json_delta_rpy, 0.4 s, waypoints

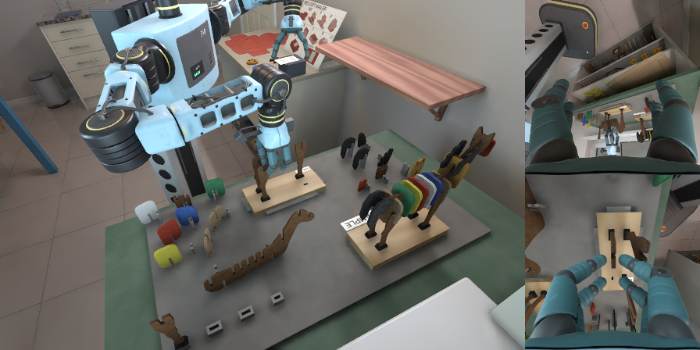R 422 -258 959, -2 3 -100, -64 76 4, 15, tips 19 -15 131, 19 16 131, -19 17 131, -19 -17 131. L 341 303 1036, 6 -42 -91, 99 14 0, 112, tips 19 66 131, 19 -66 131, -19 -66 131, -19 66 131. Base. Camera 583 -768 1419, -26 68 -68, 95 29 -7

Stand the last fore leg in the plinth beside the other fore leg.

{"right": {"position": {"x": 0.0, "y": 0.0, "z": 6.0}, "rotation": {"roll": -0.6, "pitch": -0.1, "yaw": 0.0}, "grip": 0.12, "thumb": {"thumb_x": 0.0, "thumb_y": -0.3, "thumb_z": 0.3}, "index": {"index_x": 0.0, "index_y": -0.3, "index_z": -0.1}, "middle": {"middle_x": 0.0, "middle_y": -1.8, "middle_z": -0.1}, "ring": {"ring_x": 0.0, "ring_y": 1.5, "ring_z": 0.4}}, "left": {"position": {"x": 0.0, "y": 0.2, "z": -0.1}}, "base": {"forward": 0.0, "left": 0.0, "turn_left": 0.1}}
